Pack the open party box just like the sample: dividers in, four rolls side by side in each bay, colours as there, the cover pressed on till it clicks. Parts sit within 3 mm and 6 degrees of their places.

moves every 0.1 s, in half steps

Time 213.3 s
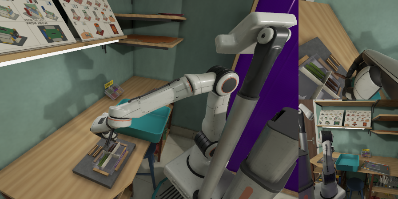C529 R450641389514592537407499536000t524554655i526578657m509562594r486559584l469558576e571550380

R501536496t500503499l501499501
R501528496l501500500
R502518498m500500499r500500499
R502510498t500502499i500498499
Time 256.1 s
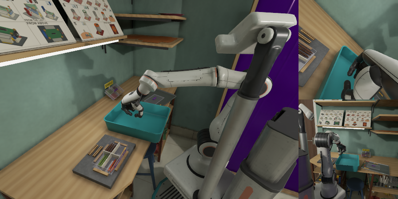C529 R482628428515598515413506548005t524547655i525586657m509562605r486557593l469555585e602551377

R543502625497506505500
R543502625499506506500
R542504627499504506500
R543506625497504505500
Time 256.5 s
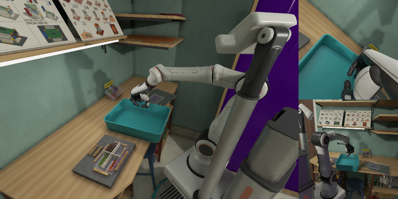C529 R491628455512599511414505551005t524547655i525586657m509562605r486557593l469555585e596551373

R543506625496506507500
R544506627497506505500
R543508623497504505500
R541510622497504505500
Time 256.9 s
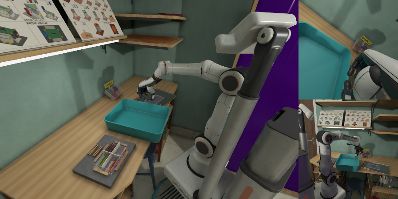C529 R501630482507600506415503553005t524547655i525586657m509562605r486557593l469555585e584549380

R541512622499504506500
R541518620499504506500
R541524620497504504500
R540532618497504504500
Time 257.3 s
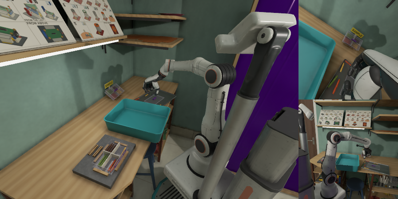C529 R510633508504600502417502555005t524547655i525586657m509562605r486557593l469555585e576551399

R538540616499504506500
R535546603499504504500
R528548585499504504500
R520548563
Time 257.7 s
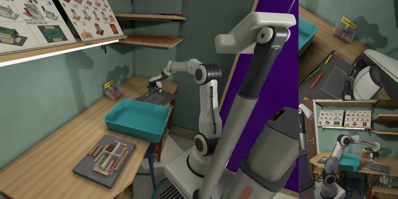C529 R518643531501600499418501557005t524547655i525586657m509562605r486557593l469555585e573557419

R514546544
R508540524
R502530509
R500516502
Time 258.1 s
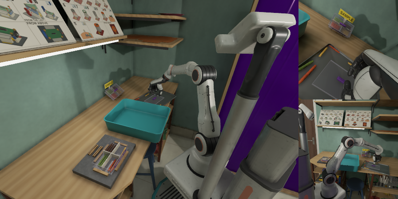C529 R520652538500600499418500557005t524547655i525586657m509562605r486557593l469555585e572561426

hold
hold
hold
hold
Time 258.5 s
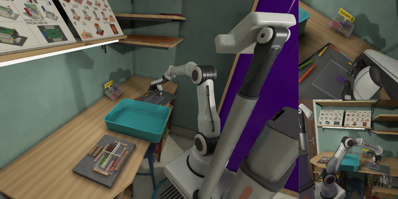C529 R520653538500600500418500557005t524547655i525586657m509562605r486557593l469555585e572561426

hold
R499498496
R499498494
R499498496
hold
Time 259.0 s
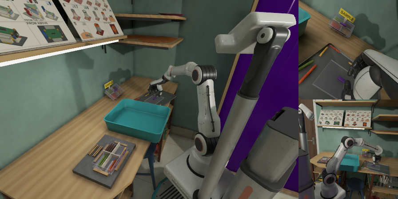C529 R519653538500600500418500557005t524547655i525586657m509562605r486557593l469555585e572561426

hold
hold
R500510498500500502500
R500522498
R500530498
